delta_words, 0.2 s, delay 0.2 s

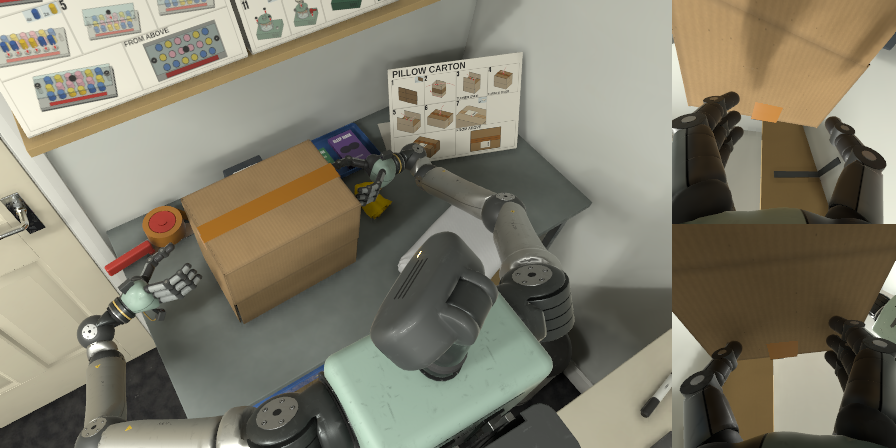R 35 1059 841, -80 -24 -56, 57 0 -82, 100, tips 0 -60 145, 23 58 147, 0 58 147, -23 58 147. L -358 1060 602, 72 -18 67, -62 28 74, 100, tips 0 59 145, 23 -58 147, 0 -58 146, -23 -58 147. Camera 1258, 0 83 56, 100 -1 0

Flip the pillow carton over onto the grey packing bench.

R right 1 tipaway 0 open 1t500500501i500500500m500500500r500500500 L right 25 up 1 away 5 tipaway 15 cw 10 tipleft 7 open 1t500500500i500500500r500500500
